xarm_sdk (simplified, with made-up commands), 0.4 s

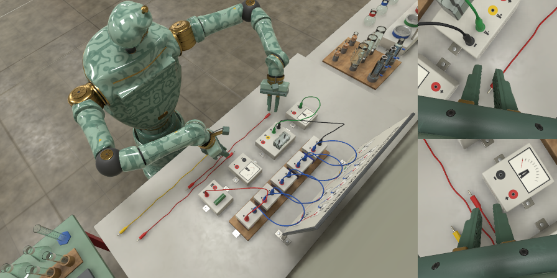R 554 41 875, 24 39 -89, 93 -35 10, 18. L 549 338 870, 28 -34 -90, -89 -43 -12, 18. Base. Camera 968 -283 1854, -44 28 -85, 68 73 -11
right.set_servo_cartesian([554.1, 41.3, 874.7, 173.4, -26.5, 72.2])
right.set_gripper_position(141)
left.set_servo_cartesian([549.4, 337.7, 870.3, -172.5, -24.9, -67.4])
left.set_gripper_position(142)
base.move(0.0, 0.0, 0.0)

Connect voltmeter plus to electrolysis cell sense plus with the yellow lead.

right.set_servo_cartesian([535.1, -63.8, 870.2, 173.5, -11.2, 75.9])
left.set_servo_cartesian([530.5, 262.2, 865.8, -172.0, -9.9, -72.5])
base.move(0.0, -0.1, 0.0)
